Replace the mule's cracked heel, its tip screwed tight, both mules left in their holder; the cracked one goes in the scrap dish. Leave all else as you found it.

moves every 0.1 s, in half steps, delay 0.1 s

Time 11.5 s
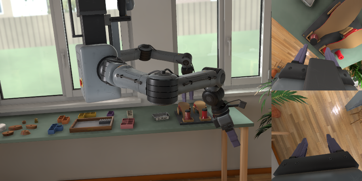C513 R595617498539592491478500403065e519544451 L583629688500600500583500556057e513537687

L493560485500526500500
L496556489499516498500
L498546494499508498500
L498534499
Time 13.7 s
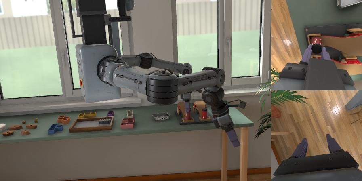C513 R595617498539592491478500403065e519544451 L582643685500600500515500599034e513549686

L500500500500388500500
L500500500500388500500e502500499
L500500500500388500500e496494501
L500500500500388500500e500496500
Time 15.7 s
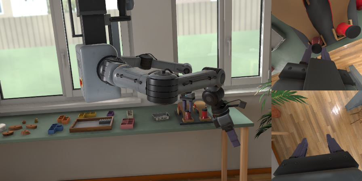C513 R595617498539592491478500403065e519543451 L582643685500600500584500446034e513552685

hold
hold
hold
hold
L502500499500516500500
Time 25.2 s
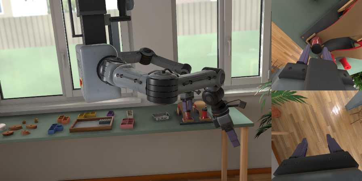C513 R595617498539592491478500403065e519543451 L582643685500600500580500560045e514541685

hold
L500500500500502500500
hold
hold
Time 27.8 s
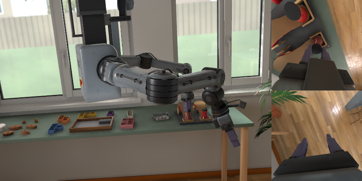C513 R595617498539592491478500403065e519543451 L582643685500600500445500417035e513549686

L501500502500388500500e500500500
L501500502500388500500e504492501
L500498500500388500500
L500498500500390500500
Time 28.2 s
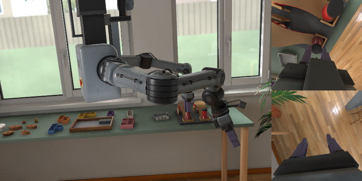C513 R595617498539592491478500403065e519543451 L582643685500600500538500407035e512550686

L501500502502406499500
L500500500502426499510
L500498500500458500500
L500500500500486500500
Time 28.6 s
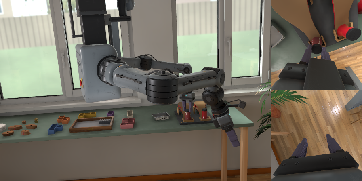C513 R595617498539592491478500403065e519543451 L582643685500600500584500446035e512553686

hold
L500500500500506500500
L500500500500532500500e502486501
L500500500500562500500
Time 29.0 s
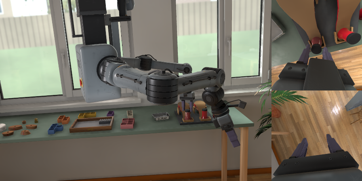C513 R595617498539592491478500403065e519543451 L582643685500600500587500450045e512553686

L500500500500586500500
L500500500500602500500
L500500500501610502500
L500498500501612502500
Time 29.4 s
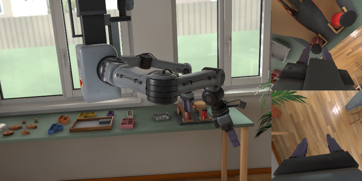C513 R595617498539592491478500403065e519543451 L582643685500600500531500405045e513549686

L500498500500612500500e504476501
L501500502500612500500
L500500500500612500500
L499500498500612500500
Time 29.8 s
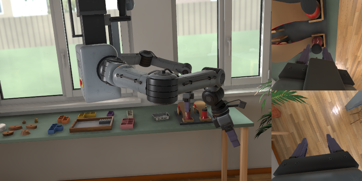C513 R595617498539592491478500403065e519543451 L582642686500600500456500410045e513545685

L500500500500610500500
L500500500500612500500e501486498
L500500500500612500500e502494499
L500500500500612500500e500500500
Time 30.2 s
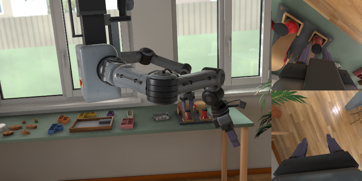C513 R595617498539592491478500403065e519543451 L582642685500600500403500475045e514541685

L500500500500610500500e500500500
L500500500500610500500e500502500
L500500500500612500500e500500500
L500500500500612500500e500500500
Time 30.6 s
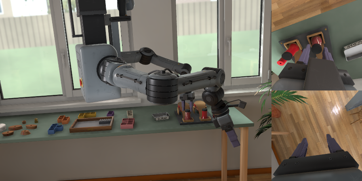C513 R595617498539592491478500403065e519543451 L582642685500600500425500566045e514541685

L500500500500612500500e500500500
L500500500500612500500e500500500
L500500500500612500500e500500500
L500500500500612500500e498502501
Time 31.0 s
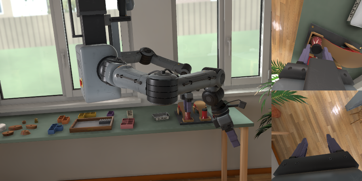C513 R595617498539592491478500403065e519544451 L582642685500600500491500600045e514541685

L500500500500612500500e498500501
L500500500500608500500e498500501
L500500500500594500500e501502502
L500500500500574500475
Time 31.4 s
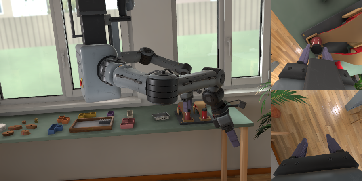C513 R595617498539592491478500403065e519544451 L582642685500600500569500572045e514541685

L500500500500542500500
L502500499500514500500
L500500500
hold
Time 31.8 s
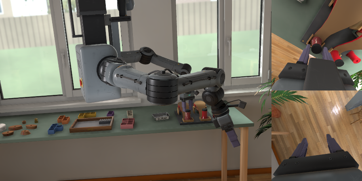C513 R595617498539592491478500403065e519544451 L582643685500600500590500543042e514540685

hold
hold
hold
L501500502500468500500
L501500502500434500500
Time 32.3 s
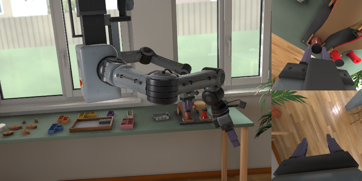C513 R595617498539592491478500403065e519544451 L582643685500600500589500546035e514541685

L500500500500412500500
L500500500500396500500
L500500500500390500500
L500498500500390500500
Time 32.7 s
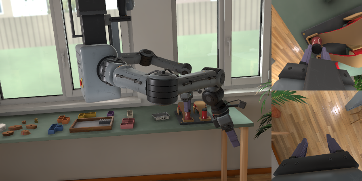C513 R595617498539592491478500403065e519544451 L582643686500600500536500593035e513546685

L499498498500388500500
L500500500500388500500
L501500502502388499500e498506501
L498500501500388500500e499498502
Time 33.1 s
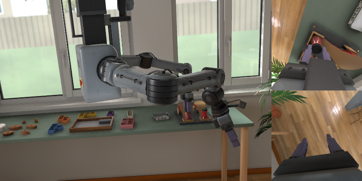C513 R595617498539592491478500403065e519544451 L582642685500600500462500592035e513549686

L500498500500388500500e500498500
L500498500500388500500e500500500
L500500500500390500500e500502500
L500500500500388500500e498498501
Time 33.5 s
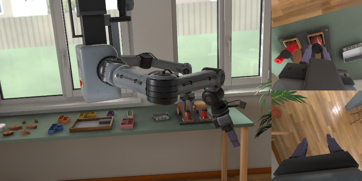C513 R595617498539592491478500403065e519544451 L582642685500600500405500531035e513549686

L500500500500388500500
L500498500500388500500e500498500
L500498500500388500500e498494501
L502498499502388499500e499496498
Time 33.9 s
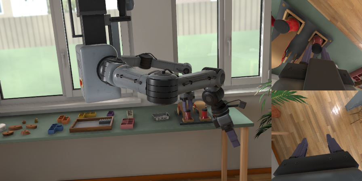C513 R595617498539592491478500403065e519543451 L582642685500600500421500439035e512549686

L500500500500388500500e500498500
L500498500500388500500
L501500502500388500500e500500500
L501500502502388499500e498494501
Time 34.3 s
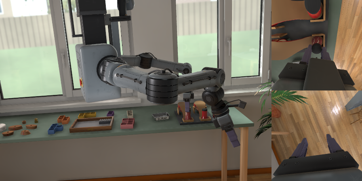C513 R595617498539592491478500403065e519543451 L582642685500600500485500401035e512550686

L500498500502388499500
L500498500500392500500e498508501
L501498502500406500500
L501498502500426500511
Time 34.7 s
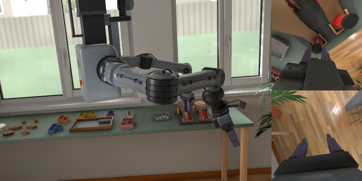C513 R595617498539592491478500403065e519544451 L582642685500600500565500424035e512550686

L500500500500458500500
L500500500502486499500
hold
hold
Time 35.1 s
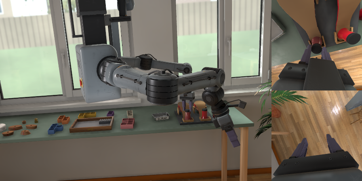C513 R595617498539592491478500403065e519544451 L582642685500600500587500451044e512552686

hold
L500500500500506500500
L500500500500532500500
L500500500500562500500
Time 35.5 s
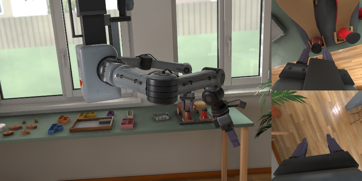C513 R595617498539592491478500403065e519544451 L582642685500600500582500442046e512551686

L500500500500586500500
L500500500501602502500
L500500500501610502500e506476494
L502500499500612500500
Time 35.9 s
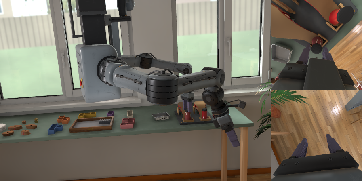C513 R595617498539592491478500403065e519544451 L582642685500600500520500402046e513548686

L498500501500612500500
L498500501500612500500
L500500500500612500500
L502500499501612502500e507474489
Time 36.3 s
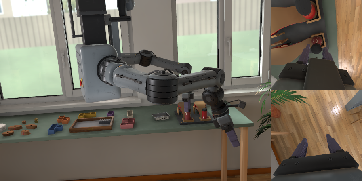C513 R595617498539592491478500403065e519543451 L582642686500600500447500415046e513544686

Re499498498 L500498500501610502500e503482491
L498498501500612500500
L500500500500612500500e500498500
L499504498500610500500e499510502
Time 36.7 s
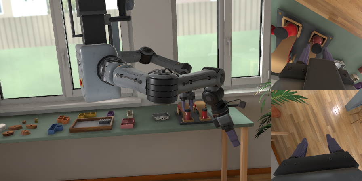C513 R595617498539592491478500403065e519543451 L582642686500600500401500486046e514540685

L500500500500610500500e499504502
L501500502500612500500
L502500499500612500500e501496498
L499500498500612500500e499504502
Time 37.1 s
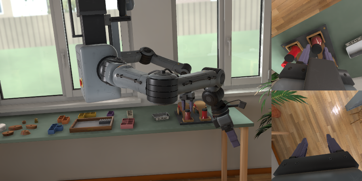C513 R595617498539592491478500403065e519543451 L582642685500600500432500574046e514540685

L498500501500612500500e499502504
L500500500500612500500e500500500
L502500499500612500500e499502498
L500500500500612500500e501502502
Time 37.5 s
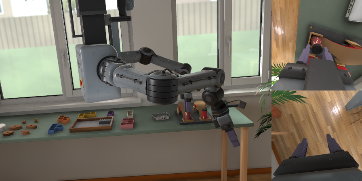C513 R595617498539592491478500403065e519543451 L582642685500600500513500599046e514541685

L500500500500610500500e500500500
L500500500500608500500e502496499
L500500500500596500500e500500500
L500500500500574500475
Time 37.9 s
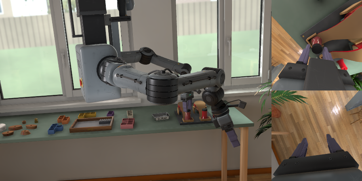C513 R595617498539592491478500403065e519543451 L582642685500600500575500566046e514540685

L501500502500542500500e500502500
hold
hold
hold
